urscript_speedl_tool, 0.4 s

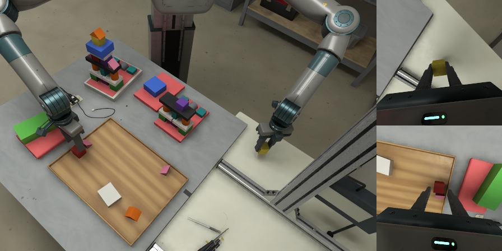R -343 932 519, 0 100 0, -81 0 59, 56. L 426 948 558, 1 100 0, 99 -1 16, 38. Base. Camera 1015, 9 82 56, 99 -11 0

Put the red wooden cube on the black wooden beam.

speedl(in_tool([0.002, -0.003, 0.060, 0.00, 0.00, 0.02]), a=5) # right
rq_move(144) # right
speedl(in_tool([0.000, 0.000, 0.000, 0.00, 0.00, 0.00]), a=5) # left
rq_move(255) # left
set_base([0.000, 0.000, 0.000])
